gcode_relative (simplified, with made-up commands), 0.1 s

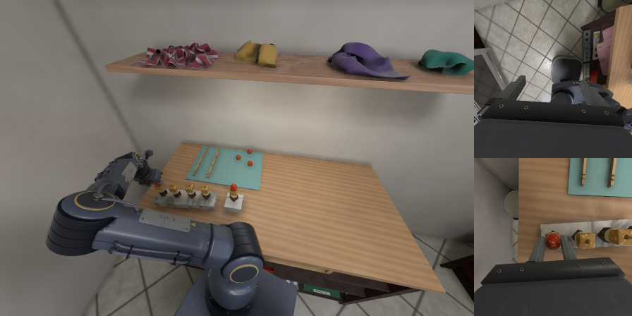R 569 -337 957, 14 -32 -94, -92 -40 0, 31. L 370 247 1285, 0 0 -100, 0 -100 0, 110. Base. Head -64 43. Camera 9 -74 1576, 32 -65 -69, -90 -44 0

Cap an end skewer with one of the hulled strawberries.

T1 G91 G1 X0.0 Y0.0 Z0.0 A0.0 B0.0 C0.0 S44.7
